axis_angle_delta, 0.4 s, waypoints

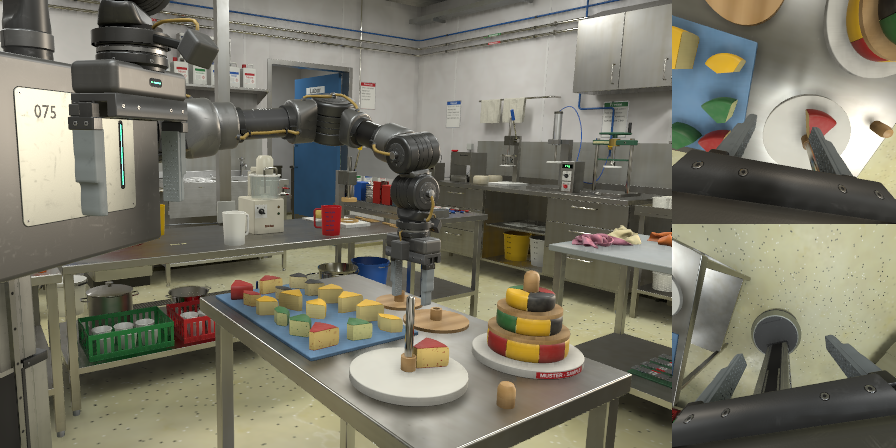R 347 -172 382, 0 0 -100, 0 -100 0, 110. L 529 440 133, 0 0 -100, 80 -60 0, 73. Base. Camera 680 -618 439, -28 95 -15, 96 29 2

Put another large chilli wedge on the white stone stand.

right position: 0.0 0.0 0.0
left position: -11.9 9.1 -1.3; rotation: 0.00 0.00 1.00 6.8
base: 0.0 0.0 0.0
